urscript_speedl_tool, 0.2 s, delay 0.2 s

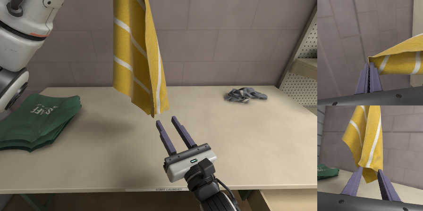R 26 323 379, -39 -17 91, 92 0 39, 44. L -69 -77 483, -16 17 97, 0 98 -17, 2. Base. Head 0 34. Camera 1345, 0 56 83, 100 0 0

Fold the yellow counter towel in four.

speedl(in_tool([-0.008, -0.006, -0.004, 0.00, 0.00, 0.00]), a=5) # right
rq_move(168) # right
speedl(in_tool([0.000, 0.000, 0.000, 0.00, 0.00, 0.00]), a=5) # left
rq_move(247) # left
set_base([0.000, 0.000, 0.00])
set_head([0.00, 0.00])
